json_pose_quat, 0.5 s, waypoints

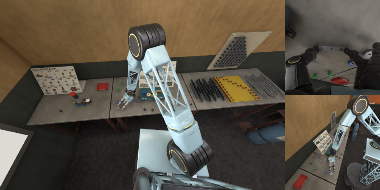R 541 393 874, 16 20 -97, -77 64 1, 78, tips 0 -55 176, 30 121 160, 0 47 178, -30 121 160. Base. Camera 11 209 1771, 56 4 -83, 7 -100 0
{"arm": {"position": [0.541, 0.393, 0.874], "rotation": [0.116, -0.423, 0.897, 0.058], "gripper": 0.078, "thumb": [0.000, -0.055, 0.176], "index": [0.030, 0.121, 0.160], "middle": [0.000, 0.047, 0.178], "ring": [-0.030, 0.121, 0.160]}, "base": [0.000, 0.000, 0.000]}

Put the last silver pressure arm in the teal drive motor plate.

{"arm": {"position": [0.544, 0.386, 0.918], "rotation": [0.116, -0.391, 0.911, 0.055], "gripper": 0.063, "thumb": [0.000, -0.037, 0.175], "index": [0.030, 0.105, 0.171], "middle": [0.000, 0.024, 0.174], "ring": [-0.030, 0.106, 0.171]}}
